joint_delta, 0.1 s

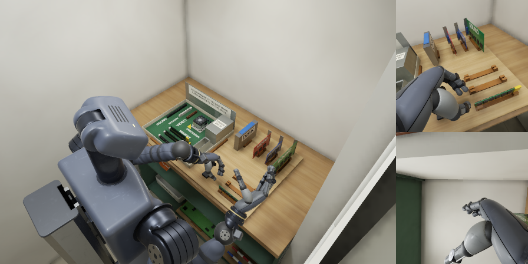R joints -20 4 2 139 113 -6 16, 422 -193 341, 44 58 68, 82 -57 -5, 96, tips 15 -12 123, 21 106 124, 4 106 125, -13 107 122, -28 104 102. L joints 25 20 -47 126 13 -87 71, 449 -5 92, 2 -44 -90, -100 -7 2, 19, tips 15 -30 124, 24 -64 125, 6 -64 125, -10 -40 66, -21 -38 59. Torso joints 684. Base. Camera -61 -488 1088, 45 53 -72, 75 -66 -2

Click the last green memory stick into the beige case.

R500498501499500498499500i500500500r500500500 L521420451451450475521501t500500500i500500500m500500500r500500500l501500500 B500500500
